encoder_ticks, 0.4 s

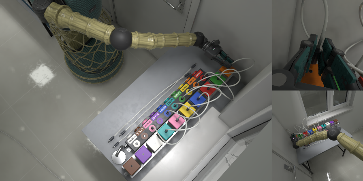R joints 102 -9 54 60 19 61 117, 1060 253 211, 100 -1 -2, -1 -100 0, 14. Torso joints 563. Base. Camera 1115 -548 1630, -23 22 -95, 74 67 -2
3213,1942,2667,2733,2267,2747,3380,14,563,0,0,2048

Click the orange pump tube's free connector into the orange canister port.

3204,1941,2663,2731,2259,2749,3388,0,563,0,0,2048
